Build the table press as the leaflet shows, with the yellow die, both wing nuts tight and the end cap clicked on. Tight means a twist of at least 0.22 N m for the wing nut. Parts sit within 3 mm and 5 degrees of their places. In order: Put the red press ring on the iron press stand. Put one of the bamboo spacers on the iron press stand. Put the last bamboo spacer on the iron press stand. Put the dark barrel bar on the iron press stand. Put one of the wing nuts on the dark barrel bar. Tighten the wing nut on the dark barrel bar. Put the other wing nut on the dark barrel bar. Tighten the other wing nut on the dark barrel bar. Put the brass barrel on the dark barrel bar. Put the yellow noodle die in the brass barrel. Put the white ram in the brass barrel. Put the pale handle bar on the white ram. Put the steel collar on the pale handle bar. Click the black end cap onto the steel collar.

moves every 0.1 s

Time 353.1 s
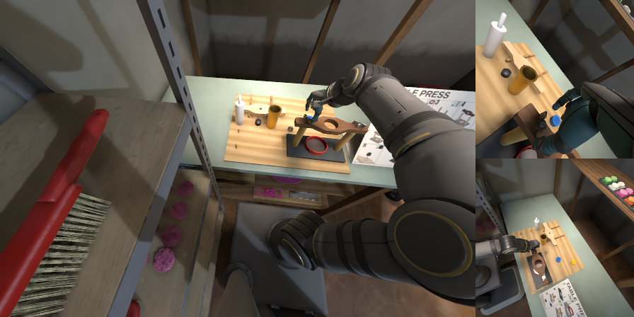C559 R563598353500600499487501599033t513508604i513570605m505537562e556544250

R501500501501439500500e524504527
R501499501502441500500e529507531
R501498501501444500500
R501500501501444500500
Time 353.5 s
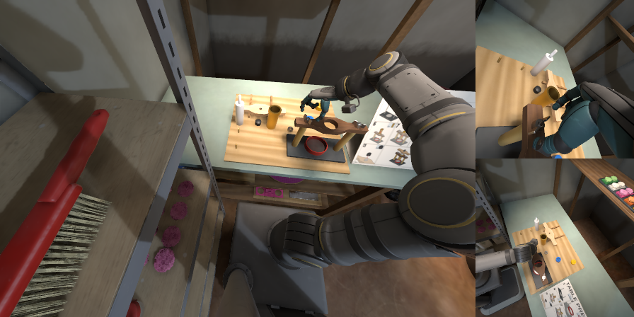C559 R563597353500600500428500569033t513508604i513570605m505537562e566547259

R501503501500443500500
R501505501499447500500
R500506501499455500500i499500500
R500509501499468499500
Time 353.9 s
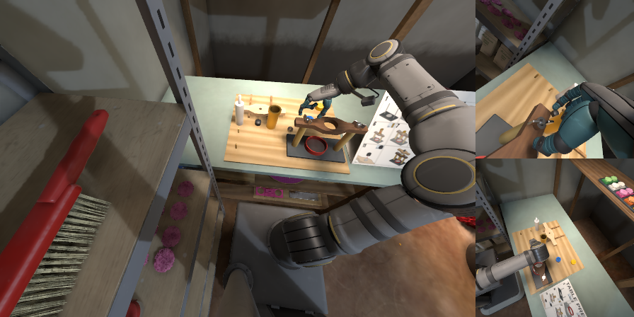C559 R563599353499600500401499517033t513508604i513570605m505537562e581557272

R500514500500482499500
R500513500
R500509500500498500500
hold
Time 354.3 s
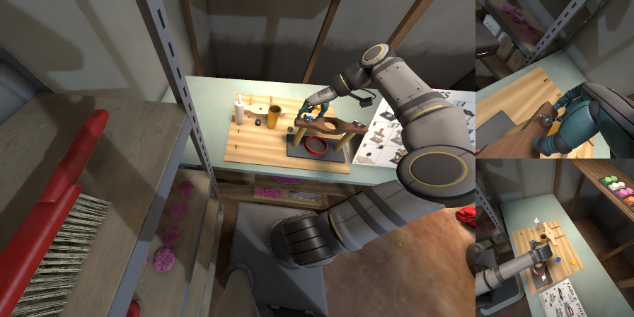C559 R564603353500600500400500506033t513508604i512570605m505537562e584560277

R500501500
hold
hold
Rt500504500i500496500
Rt500510500i500490500
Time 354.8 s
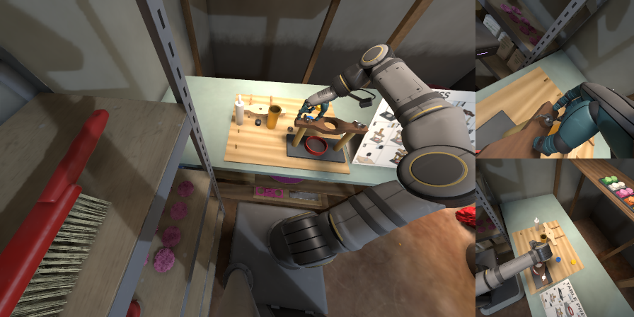C559 R564603353500600500400500507031t513509604i512569605m505537562e584560276

Rt500513500i500488500
Rt500511500i501488500
Rt500510500i501489500
Rt500508500i500496500
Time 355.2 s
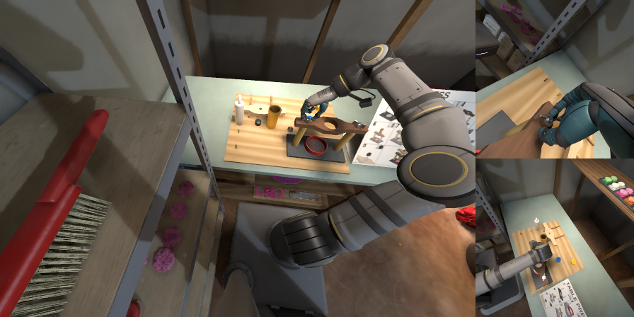C559 R564603353500600500400500507011t513523604i513555605m505537562e584560276

Rt500503500i500496500
Rt500503500i500501500
Rt500502499i500495499
Rt501513496i502485495m500500498
Rt502523490i504475489m500500497
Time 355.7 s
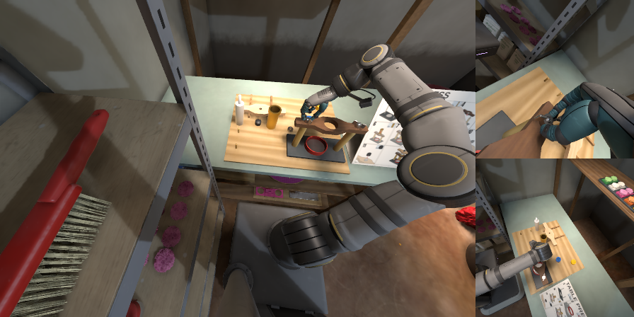C559 R564603353500600500400500507005t513527604i513553605m505537562e584560276

Rt503525489i505473487
Rm500500497
Ri504473487
Ri504474488m500500497
Rt503521491i504476490
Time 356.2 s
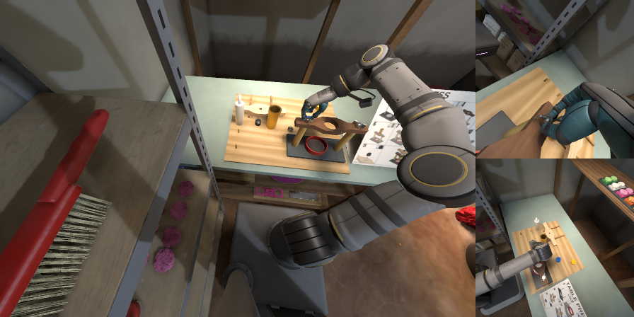C559 R564603353500600500400500507003t513529604i513552605m505537557e584560276

Rt503518492i503480491m500500497
Rt503515494i503483493
R500500500500499500500t502511497i500486495m500500498
Rt503510497m500500498
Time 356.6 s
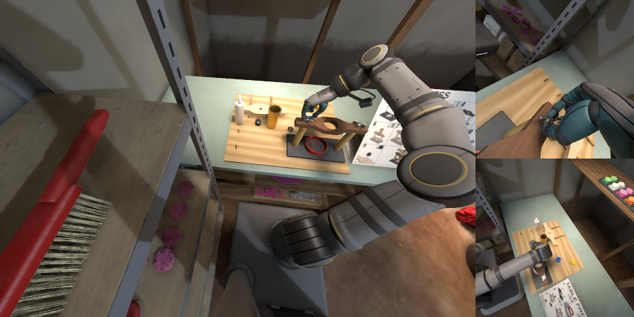C559 R563603353500600500400500506004t512528604i514552605m505537555e584560276

Rt504512496i500486495m500501498
Rt504510497i502489496
R501501501t503508498i501490497
hold
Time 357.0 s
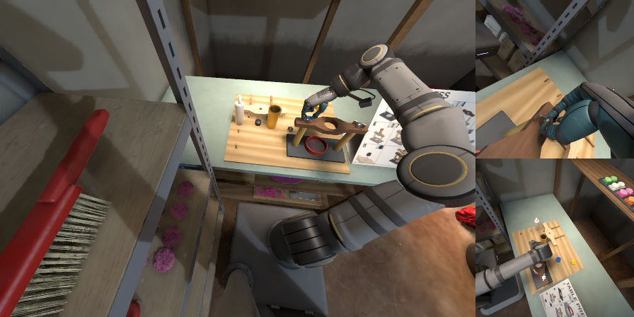C559 R563603353500600500400500506005t513527604i513552605m505538553e584561277

Rt502510497
Ri502489496
hold
hold
R500501501500502500500t502512496i502487495
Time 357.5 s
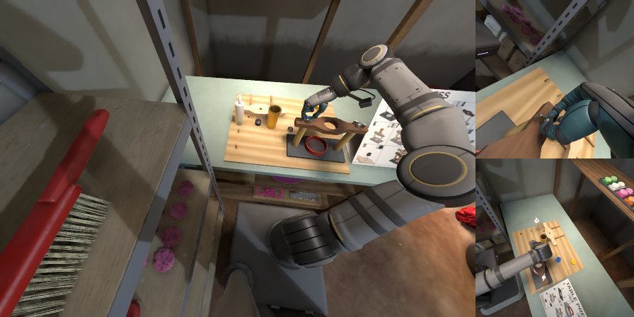C559 R563603353500600500400500506005t513528604i513552605m505538553e584561277

R500501501500509500500t502514495i502485494
R500500501500519500500t503516494i503483494
R500500501500533500500t502517493i503483493e482478471
R500500501500545500500t502518493i503482493
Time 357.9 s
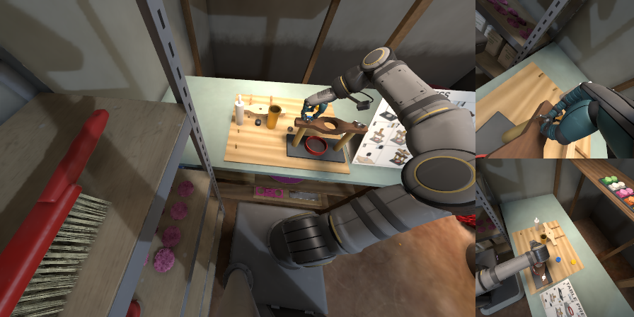C559 R563603353500600500403500524004t514528604i514551605m505538553e582557272

R500499500500553500500
R500499501500556500500t503518493
R500501501500557500500e444475467
R500502501500557501500t503516494i502485494
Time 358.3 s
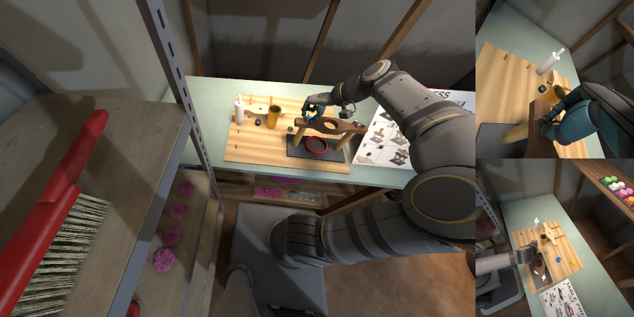C559 R563603353501600500436500576005t513527604i513550605m505538553e566547259

R501502501500557501500t503515495i502488496
R501501501500556500500t504514495i502489496
R501500501500556500500t505513496i502490497
R501500501501556500500
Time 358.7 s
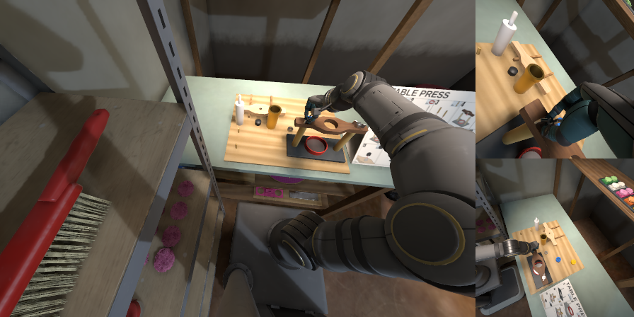C559 R564603353500600499496501600005t511527604i514550605m505538553e554544251

R501500502501557500500
R500500502501557499500t508513496i501489496
R499499502500557499500
R500499502501556499500
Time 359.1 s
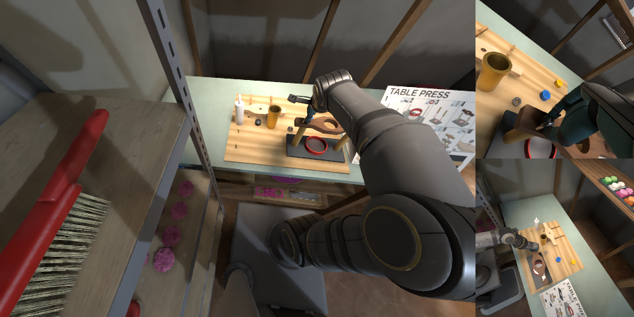C559 R564603353499600499557502582004t508527603i514550605m505538553e547543253

R500499502501552499500
R500499502501545498500t513513496
R501499502500535498500i501489496
R501499501500526499500t513514496
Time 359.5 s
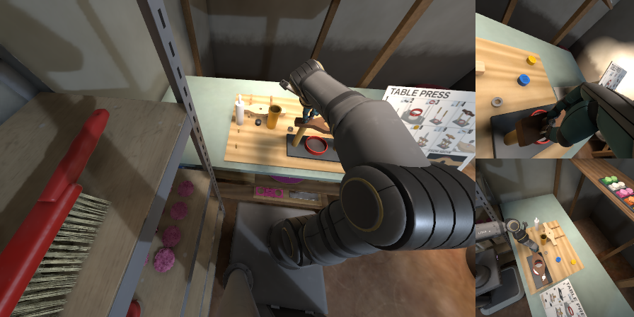C559 R564604353500600500591500541005t507527603i514550605m505538553e544543262

Rt514515495
hold
hold
hold
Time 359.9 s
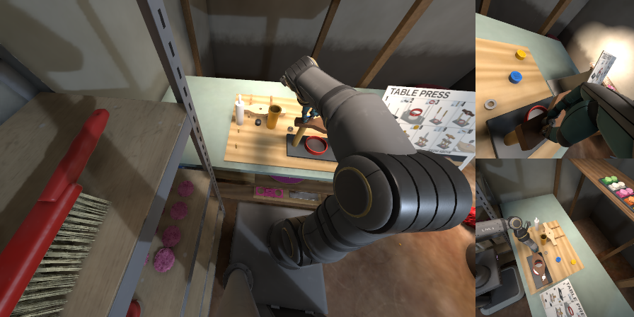C559 R564604353500600500595500530005t507527603i514550605m505538553e543543265

Rt510511497i501492497
Rt503503499i500498499
Rt500499500i500501500
R501498501t500498500
Rt501498500i500502500
Rt502497500i500503500
